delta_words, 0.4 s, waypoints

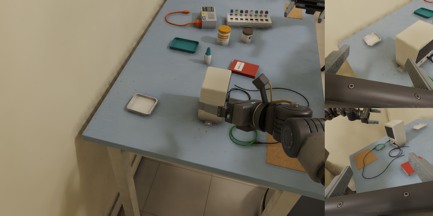R 513 534 968, -60 19 -78, -77 13 62, 110. L 141 545 530, -60 40 69, 80 38 47, 110. Base. Camera 1559, -1 73 69, 100 2 0

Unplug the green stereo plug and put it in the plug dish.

R right 0 L right 1 down 28 near 1 tipaway 1 ccw 11 tipright 10 close 18 B500500500
